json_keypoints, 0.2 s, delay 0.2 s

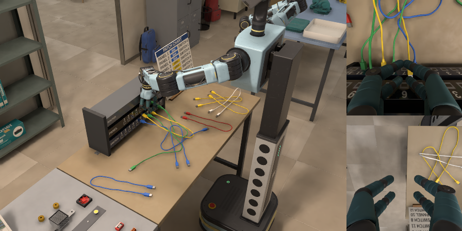R 272 -422 236, 0 0 -100, 0 100 0, 37, tips 19 -27 131, 19 27 131, -19 27 131, -19 -27 131. L 516 238 137, 0 0 -100, 2 100 0, 0, tips 18 5 131, 19 -8 130, -19 -11 129, -19 11 130. Base. Camera -419 1483 1219, 43 -69 -59, -85 -53 0
{"right": {"points": [272.2, -422.3, 355.5, 272.1, -450.6, 235.4, 271.8, -393.1, 235.7], "thumb": [18.6, -27.0, 131.1], "index": [18.6, 26.7, 130.8], "middle": [-18.6, 26.7, 130.8], "ring": [-18.6, -26.7, 130.8]}, "left": {"points": [516.6, 237.7, 256.5, 516.4, 247.9, 136.5, 516.0, 227.9, 136.5], "thumb": [18.2, 5.0, 131.0], "index": [18.6, -7.8, 130.1], "middle": [-18.6, -10.6, 129.4], "ring": [-18.6, 10.7, 129.8]}, "base": [0.0, 0.0, 0.000]}

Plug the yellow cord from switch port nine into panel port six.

{"right": {"points": [272.2, -422.6, 355.5, 272.1, -450.9, 235.3, 271.8, -393.3, 235.6], "thumb": [18.6, -26.6, 130.8], "index": [18.6, 26.7, 130.7], "middle": [-18.6, 26.7, 130.7], "ring": [-18.6, -26.7, 130.7]}, "left": {"points": [491.9, 245.3, 242.1, 509.2, 269.8, 123.4, 509.7, 221.7, 123.4], "thumb": [18.2, 23.2, 130.8], "index": [18.6, -23.7, 131.2], "middle": [-18.6, -21.6, 130.6], "ring": [-18.6, 21.6, 130.9]}}
